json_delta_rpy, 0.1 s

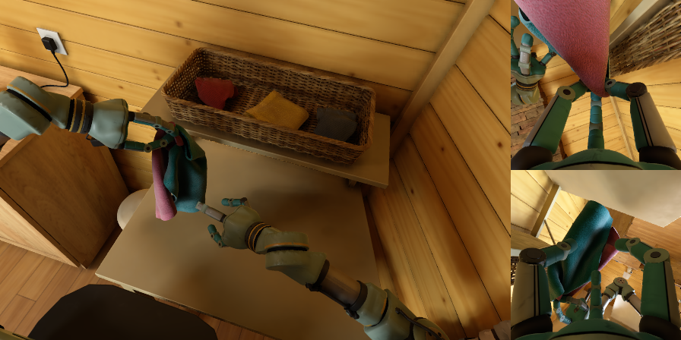R 445 -19 243, 39 77 -50, -89 45 0, 63, tips 0 -39 147, 34 20 147, -34 20 146. L 505 102 408, 51 -69 -50, 75 65 -13, 1, tips 0 13 146, 3 -2 146, -9 -4 150. Base. Camera 118 -174 874, 60 13 -79, 29 -95 7

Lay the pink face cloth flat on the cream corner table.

{"right": {"position": {"x": 0.8, "y": 1.0, "z": 0.2}, "rotation": {"roll": 0.3, "pitch": 0.0, "yaw": -1.3}}, "left": {"position": {"x": 4.2, "y": -1.1, "z": -0.3}, "rotation": {"roll": 0.3, "pitch": 0.9, "yaw": 3.1}, "grip": 0.37}}
